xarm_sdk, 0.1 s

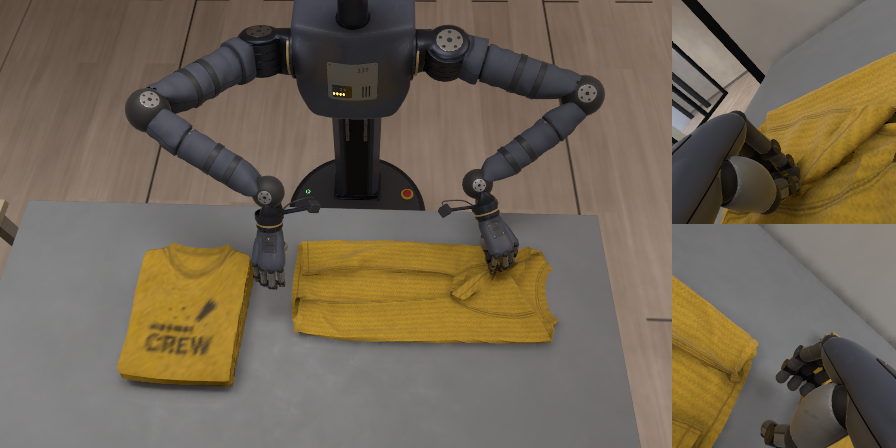R 548 -158 913, 0 0 -100, 100 0 0, 41, tips 15 19 124, 21 74 125, 4 75 125, -13 75 122, -28 77 110. L 486 367 840, 29 14 -95, -85 -41 -32, 0, tips 16 -39 124, 22 -52 126, 2 -48 125, -12 -47 122, -27 -49 109. Base. Camera 1099 54 2179, -48 -6 -88, -5 100 -4
right.set_servo_cartesian([548.3, -158.5, 912.9, 179.9, 0.0, 90.1])
right.set_gripper_position(359)
right.move_thumb(15.3, 19.0, 124.4)
right.move_index(21.4, 74.5, 125.1)
right.move_middle(3.8, 74.7, 124.9)
right.move_ring(-12.7, 75.3, 122.1)
right.move_little(-28.0, 76.8, 109.6)
left.set_servo_cartesian([485.9, 367.3, 840.2, -161.1, -0.1, -64.5])
left.set_gripper_position(0)
left.move_thumb(16.1, -39.4, 124.4)
left.move_index(22.2, -51.8, 126.2)
left.move_middle(2.4, -47.8, 125.0)
left.move_ring(-12.3, -47.1, 121.7)
left.move_little(-27.5, -49.3, 109.3)
base.move(0.0, 0.0, 0.0)

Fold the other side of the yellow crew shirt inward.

right.set_servo_cartesian([548.5, -158.5, 912.7, 179.9, 0.0, 90.1])
right.move_thumb(15.4, 19.1, 124.4)
right.move_little(-28.0, 77.0, 109.6)
left.set_servo_cartesian([486.0, 368.2, 839.8, -164.2, 0.2, -64.5])
left.move_thumb(16.1, -40.4, 121.4)
left.move_index(21.2, -56.8, 125.1)
left.move_middle(2.5, -58.8, 125.0)
left.move_ring(-13.3, -60.1, 122.7)
left.move_little(-29.5, -61.3, 110.3)
base.move(0.2, 0.0, 0.0)
